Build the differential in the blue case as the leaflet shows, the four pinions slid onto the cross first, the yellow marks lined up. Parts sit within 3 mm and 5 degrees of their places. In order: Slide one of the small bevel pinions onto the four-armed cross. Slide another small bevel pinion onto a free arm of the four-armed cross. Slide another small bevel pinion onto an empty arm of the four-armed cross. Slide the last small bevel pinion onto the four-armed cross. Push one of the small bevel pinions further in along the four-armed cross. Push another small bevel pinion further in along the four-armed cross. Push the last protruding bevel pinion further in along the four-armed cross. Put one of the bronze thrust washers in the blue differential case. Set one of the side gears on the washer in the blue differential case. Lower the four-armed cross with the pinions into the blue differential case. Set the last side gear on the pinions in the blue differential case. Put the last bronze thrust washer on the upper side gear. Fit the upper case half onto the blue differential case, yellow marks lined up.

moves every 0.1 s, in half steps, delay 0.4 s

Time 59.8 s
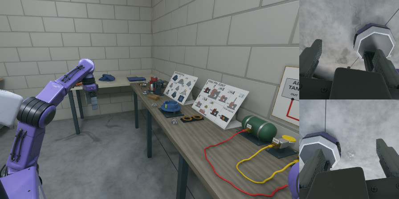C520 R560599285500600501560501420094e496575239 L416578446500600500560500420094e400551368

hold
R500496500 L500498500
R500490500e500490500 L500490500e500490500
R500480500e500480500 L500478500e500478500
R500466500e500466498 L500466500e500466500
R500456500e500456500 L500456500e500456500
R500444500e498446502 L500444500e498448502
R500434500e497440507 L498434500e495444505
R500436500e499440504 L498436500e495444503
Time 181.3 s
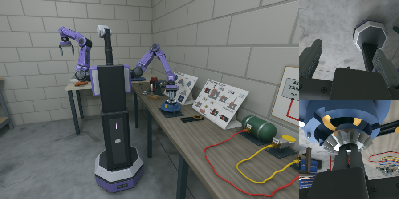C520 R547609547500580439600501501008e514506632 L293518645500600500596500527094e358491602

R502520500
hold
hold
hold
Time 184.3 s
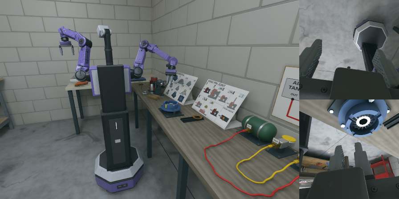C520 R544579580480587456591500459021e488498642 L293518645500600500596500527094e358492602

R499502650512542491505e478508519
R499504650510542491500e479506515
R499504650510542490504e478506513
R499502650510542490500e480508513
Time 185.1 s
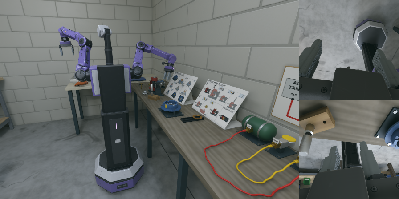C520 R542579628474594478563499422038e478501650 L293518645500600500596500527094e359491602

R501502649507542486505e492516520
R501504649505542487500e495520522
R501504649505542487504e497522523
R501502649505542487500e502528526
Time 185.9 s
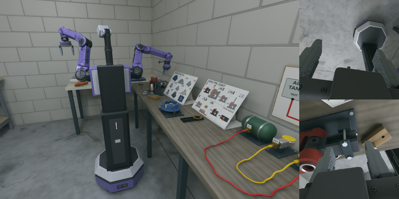C520 R542579677482598495521499402055e474505656 L293518645500600500596500527094e359491602

R503504647501542485504e530552534
R503504647501542485500e543560535
R504502643499542486500e557568532
R503502622499536488500e563568527
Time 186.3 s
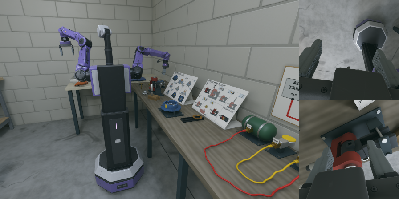C520 R542579701489599499498499400063e475511661 L293518645500600500596500527094e358491602

R503502596500528492500e564564518
R503502559501518496500
R502500528502510498503
hold
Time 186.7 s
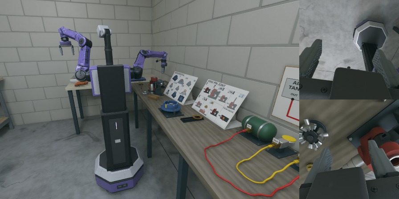C520 R542579724497600499475498403067e481520667 L293518645500600500596500527094e358491602

hold
hold
hold
hold
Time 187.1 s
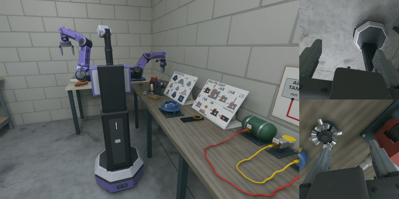C520 R542580734499600499466499406070e490529669 L293518646500600500596500527094e358491602

hold
hold
B501500500
B510500500
B525500499
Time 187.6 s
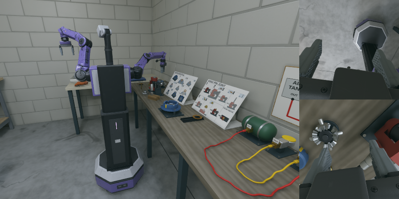C520 R543580734499600499465499406070e490529669 L293518646500600500596500527094e358491602

B540500499
B548500499
B549500499
B541500499
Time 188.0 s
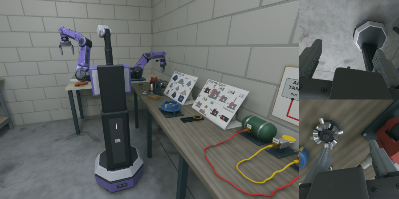C520 R542579735499600500465500406070e490529670 L292518646500600501596500527094e358491603

R503496493502500500500 B526500499
hold
hold
hold
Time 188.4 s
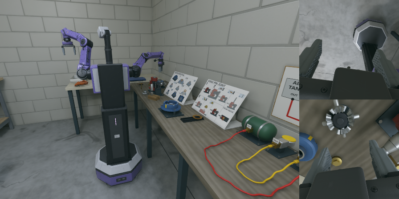C520 R537580756500600499465499406070e485529688 L287519669500600499596500526094e353491621

hold
hold
hold
hold
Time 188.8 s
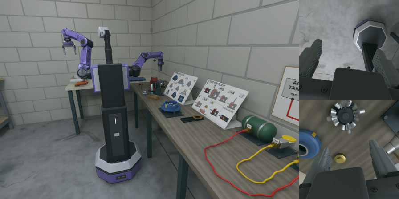C520 R537579758500600500465500406070e483529694 L286518671500600500596500526094e352491627

hold
hold
hold
hold
